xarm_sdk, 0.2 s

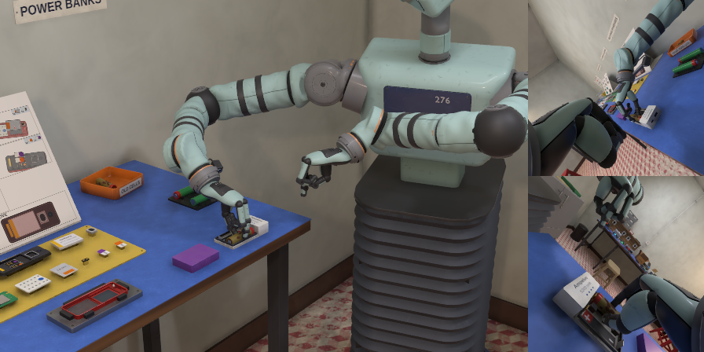R 474 -299 838, 9 24 -97, 33 91 26, 5, tips 13 27 104, 13 52 106, 5 37 57. L 384 -193 908, 30 -29 -91, -66 62 -42, 0, tips 18 -37 67, 15 -38 104, 5 -36 62. Base. Camera 1739 282 1529, -86 -36 -38, -38 92 -1
right.set_servo_cartesian([473.9, -299.4, 837.7, 165.0, -0.1, 160.1])
right.set_gripper_position(50)
right.move_thumb(13.0, 27.2, 104.2)
right.move_index(12.8, 52.4, 105.5)
right.move_middle(5.5, 36.6, 57.5)
left.set_servo_cartesian([383.7, -193.0, 907.6, -155.1, -0.2, -133.3])
left.set_gripper_position(0)
left.move_thumb(18.0, -36.9, 67.5)
left.move_index(15.0, -37.6, 103.7)
left.move_middle(5.2, -36.2, 62.4)
base.move(0.0, 0.0, 0.0)

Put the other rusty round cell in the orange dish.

right.set_servo_cartesian([473.9, -299.9, 843.7, 165.0, 0.0, 160.1])
right.set_gripper_position(0)
right.move_thumb(14.1, 39.4, 100.6)
right.move_index(15.0, 38.9, 101.1)
right.move_middle(5.5, 36.6, 54.7)
left.set_servo_cartesian([383.9, -193.1, 907.6, -155.1, -0.2, -133.3])
left.move_thumb(18.0, -37.4, 67.6)
left.move_index(15.1, -38.3, 104.3)
left.move_middle(5.2, -36.3, 62.4)
